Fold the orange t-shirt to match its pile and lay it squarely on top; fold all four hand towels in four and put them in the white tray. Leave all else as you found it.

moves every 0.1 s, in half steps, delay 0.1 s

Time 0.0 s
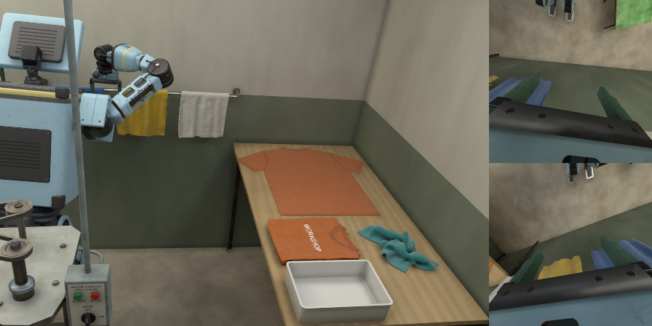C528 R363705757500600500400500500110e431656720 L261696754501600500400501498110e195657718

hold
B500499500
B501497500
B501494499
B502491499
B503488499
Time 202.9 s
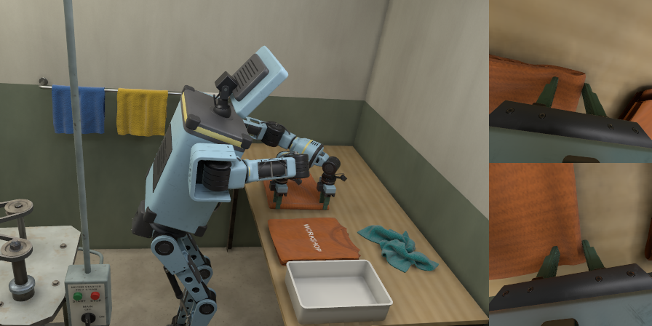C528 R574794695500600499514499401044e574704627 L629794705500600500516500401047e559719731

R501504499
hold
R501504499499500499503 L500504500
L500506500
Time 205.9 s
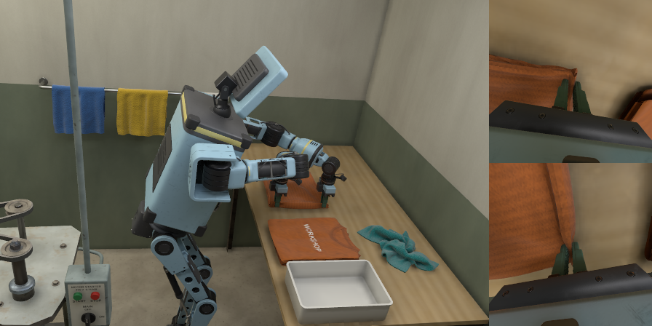C528 R574794695501600499514499401009e574704627 L629795705501600499516499401011e559719731

R500506500
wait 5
L501506499
R500504500 L501504499
R500502500 L500502497
R500500500 L500500497
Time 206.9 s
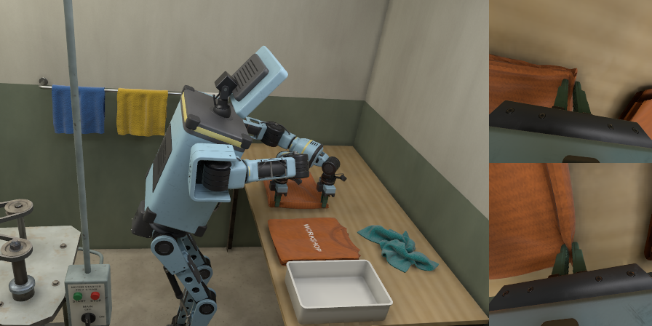C528 R575794695501600499514499401008e574703628 L629794705501600500516500401011e559719731

R500498500 L500494497
R500494500 L501488499
R500482500 L501478499
R499470501 L499468499
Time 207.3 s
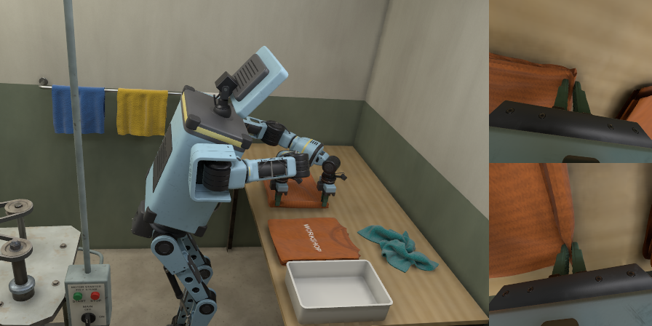C528 R575792695501600499514499401007e574702627 L629792704501600499516499401010e559718732

R499454501 L500452500
R500442500 L500444500
R500444500 L499446499
R499458501 L497460500
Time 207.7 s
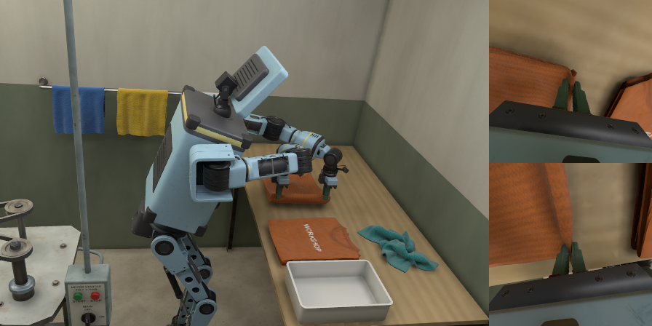C528 R575780696501600499514499401007e575695626 L629780704501600499516499401010e560712736

R499478501 L500476503
hold
R501500499
hold
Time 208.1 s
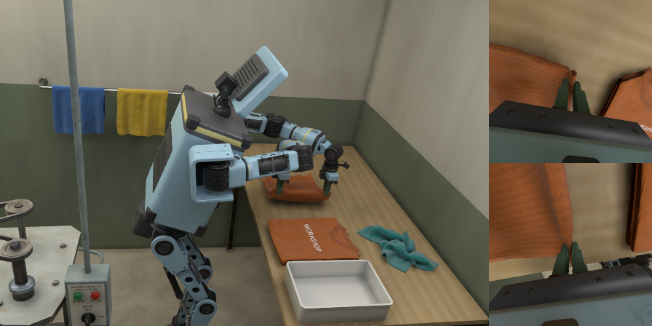C528 R574777696500600499514499401007e576693625 L629777704501600499516499401010e560711737

R500500500
hold
hold
R500488500 L500490497
R500474500 L500476497
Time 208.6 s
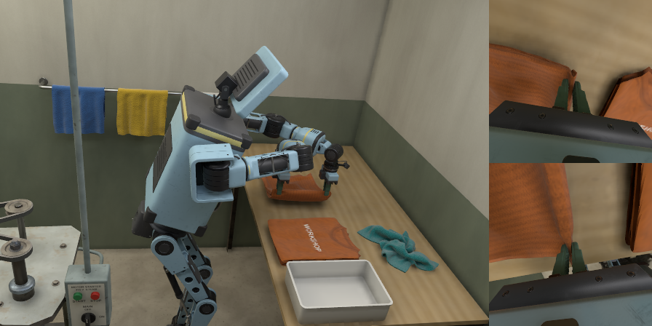C528 R574777696500600499514499401007e576693625 L629777704501600499516499401010e560711737

R500462500 L500460500
R499454499 L499452501
R500442500 L499442499e503464506
R500434500 L500434500e503460506
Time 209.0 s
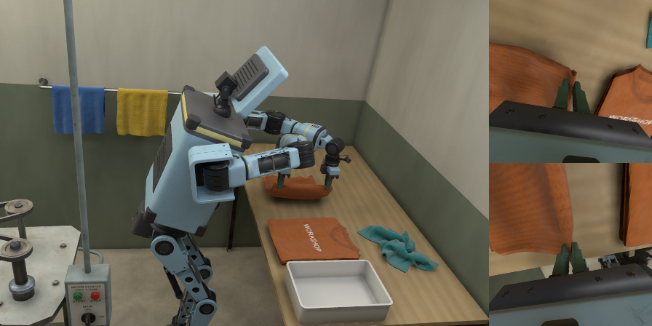C528 R574766696500600499514499401007e576687623 L629766704501600499516499401010e560705739

R500430500 L500432500e501462504
R500432500 L497432500
R501430499 L500428500
R500432497 L500430500
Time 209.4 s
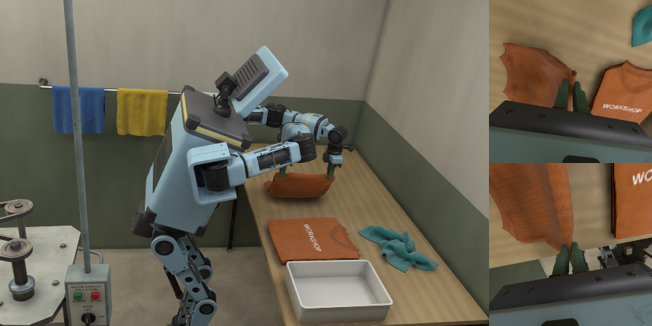C528 R574751696500600499514499401007e575679621 L629751704501600499516499401010e560697740

R501430499499498499500 L500432500500498500500
R501430499497496500500 L500430500499496501500
R503428497496494499500 L501426501497492500500
R504424493496494499500 L503424503497492500500
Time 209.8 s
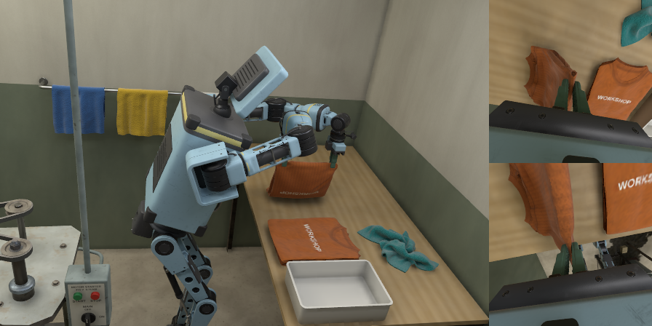C528 R575736695501600498517498401007e573671620 L629736704501600498519498402010e560690739

R506424491496492499500 L503424506497492500500e497456492
R507426490496492499500 L503424506496492499500
R510430490496492499500 L504428507496492499500
R511434488494492500500 L506434506496492499500
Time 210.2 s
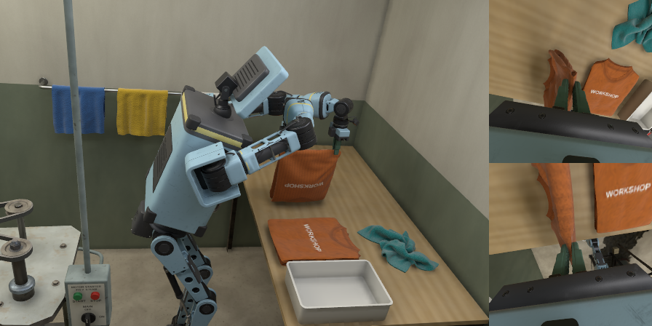C528 R576719693502600495523495403007e571664619 L629719705502600495524494403010e559682737

R511446486494492500500 L506446506497490500500
R511456486496490499500 L506456506499490499500
R515464484496484499500 L507464507497484497500
R518470481494478497500 L507470507494478494500
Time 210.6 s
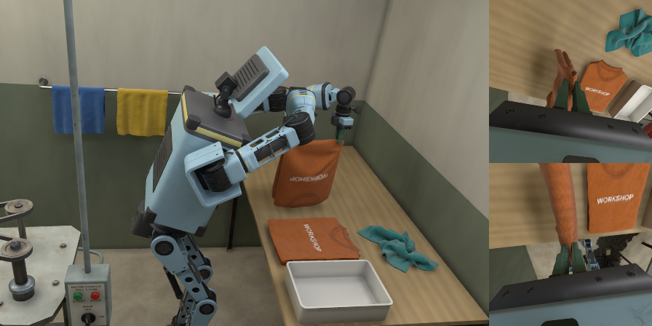C528 R578709690503600492531491405007e569660618 L631709706503600492533492406010e559677733

R522474477494474494500 L506474508493474496500
R526474475494474494500 L507474510493474496500
R531476471493474496500 L509476508494474494500
R532480470493476496500 L509480508494476494500
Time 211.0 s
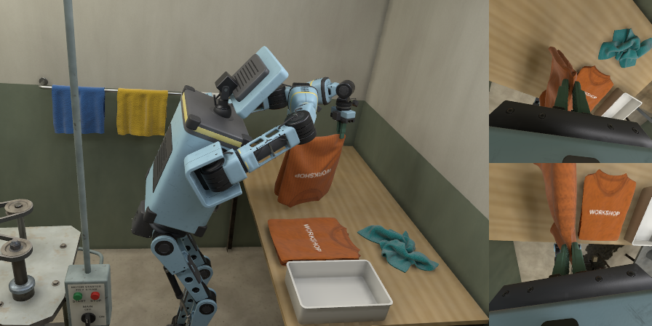C528 R584703684508599488548486414007e569658615 L632704708509599489550486414010e558675735

R521488481497486497500 L506488506497486497500
L503496503499494499500
hold
hold
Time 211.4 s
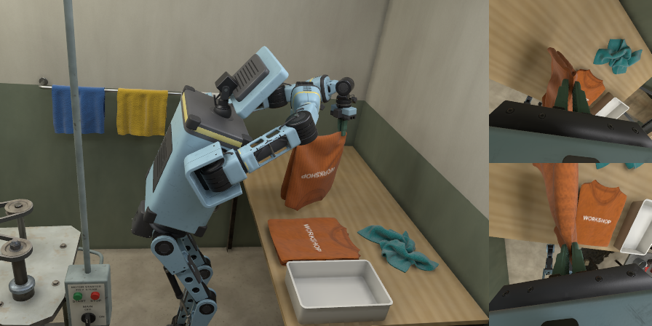C528 R587702682510599487553484417007e570657613 L633702709511599488555484418010e558674736

hold
R517492486497488497500 L503492503497490500500
R535484470493478496500 L507484507494478497500
R542482462493474496500e502488474 L509480508494474494500e492486511
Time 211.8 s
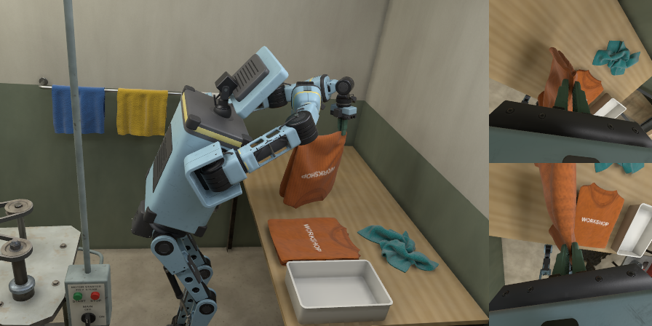C528 R590700679513598486559481422007e570657611 L634700710513598487561482423009e558674736

R543484464494474497500 L507484510494474494500
R545484465494474494500 L506486508493474496500
R545488465494474494500 L507492507493474496500
R545490465493474496500 L506490506493474496500
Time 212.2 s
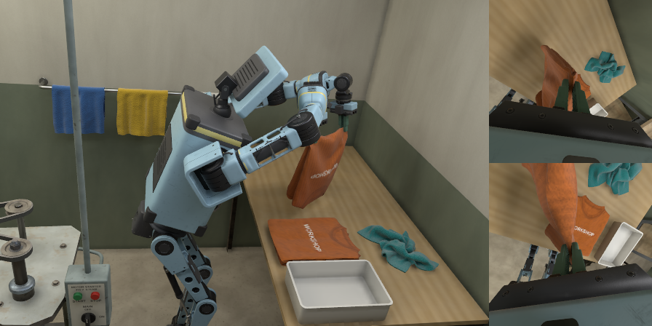C528 R600697671519597485573476436007e571656605 L635698712519597485574476437009e556672739

R543492467493474496500 L506490503493474496500
R542494471494474494500 L504494501494476494500
R542494474496474493500 L501498501496476493500
R543496475497476494500 L501498499497476494500
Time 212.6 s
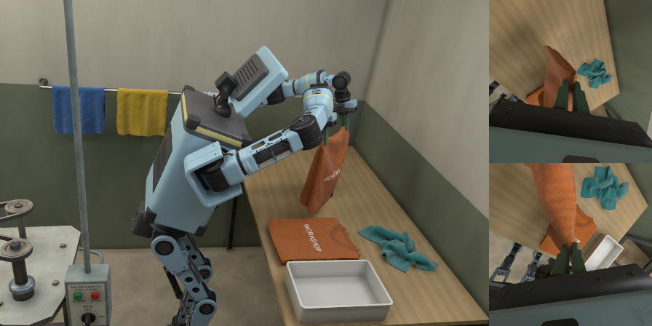C528 R609696664525596485583471452007e572656600 L636696712526596486583471453009e555672743

R545498477498476493500 L503498497497476494500
R545498477498476493500 L504498496498476493500
R543498478498474493500 L503498494498476493500
R546496478498474493500 L503498491497474492500e493490510
